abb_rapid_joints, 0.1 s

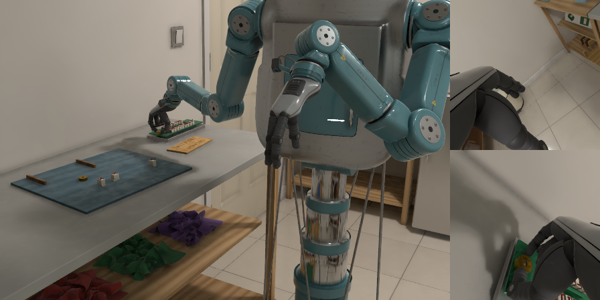R joints -10 18 116 79 10 -65 -11, -163 -713 874, 0 1 -100, -25 -97 -1, 13, tips 18 27 106, 18 67 108, 7 44 64. L joints 47 6 -41 113 10 -115 44, 469 56 1106, 0 0 -100, -100 0 0, 96, tips 15 12 123, 21 -106 124, 4 -106 125. Torso joints 416. Base. Camera 1332 414 1406, -83 -47 -31, -49 87 0
T_ROB_R: MoveAbsJ [-9.5,17.9,116.4,79.1,10.0,-64.9,-11.1], vmax, fine, tool0;
T_ROB_R: g_MoveTo 12.7;
T_ROB_R: Set_thumb [17.6,27.5,106.0];
T_ROB_R: Set_index [17.5,66.7,107.7];
T_ROB_R: Set_middle [6.6,43.7,64.1];
T_ROB_L: MoveAbsJ [47.1,5.9,-40.8,113.4,9.9,-114.6,44.5], vmax, fine, tool0;
T_ROB_L: g_MoveTo 96.0;
T_ROB_L: Set_thumb [15.2,12.0,123.1];
T_ROB_L: Set_index [21.2,-105.7,124.2];
T_ROB_L: Set_middle [4.1,-106.2,125.3];
Set_torso [416.1];
Set_base [0.0,0.0,0.0];

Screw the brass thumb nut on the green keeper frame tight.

T_ROB_R: MoveAbsJ [-21.4,18.5,114.9,69.3,37.6,-66.4,-39.7], vmax, fine, tool0;
T_ROB_R: g_MoveTo 13.6;
T_ROB_R: Set_thumb [17.6,26.5,106.0];
T_ROB_R: Set_index [17.5,66.6,107.6];
T_ROB_R: Set_middle [6.6,43.7,69.0];
T_ROB_L: MoveAbsJ [47.1,5.9,-40.8,113.3,9.8,-114.5,44.5], vmax, fine, tool0;
Set_base [0.0,-0.1,0.0];
